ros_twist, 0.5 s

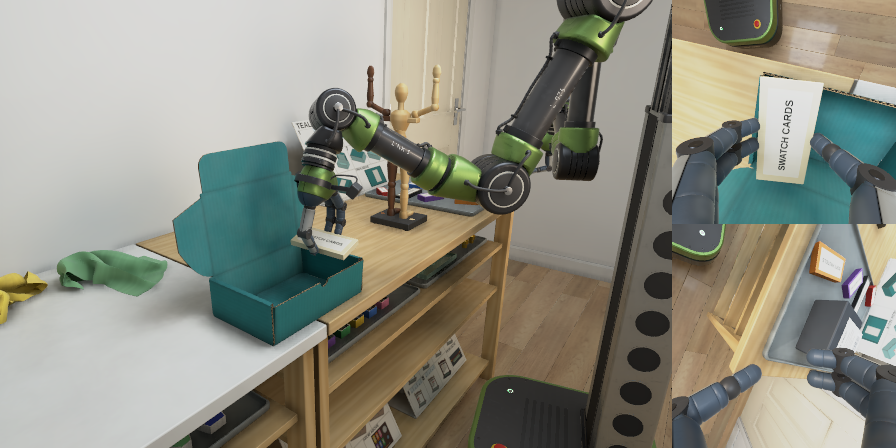R 213 -468 99, 59 14 -79, 73 32 60, 42, tips 0 -30 129, 12 29 131, -12 29 130. L 505 477 125, 3 -25 -97, 10 96 -24, 53, tips 0 36 145, 12 -33 147, -12 -33 146. Base. Camera 126 1216 436, 41 -85 -32, -90 -43 -1

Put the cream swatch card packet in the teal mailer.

right_twist: {linear: {x: 0.000, y: 0.001, z: 0.000}, angular: {x: 0.00, y: 0.00, z: 0.00}}
right_gripper: {position: 0.042}
right_thumb: {thumb_x: 0.000, thumb_y: 0.000, thumb_z: 0.000}
right_index: {index_x: 0.000, index_y: 0.000, index_z: 0.000}
right_middle: {middle_x: 0.000, middle_y: 0.000, middle_z: 0.000}
left_twist: {linear: {x: 0.014, y: 0.021, z: -0.005}, angular: {x: -0.01, y: 0.07, z: -0.13}}
left_gripper: {position: 0.038}
left_thumb: {thumb_x: 0.000, thumb_y: 0.000, thumb_z: 0.000}
left_index: {index_x: 0.000, index_y: 0.000, index_z: 0.000}
left_middle: {middle_x: 0.000, middle_y: 0.000, middle_z: 0.000}
cmd_vel: {linear: {x: 0.000, y: 0.000}, angular: {z: 0.000}}
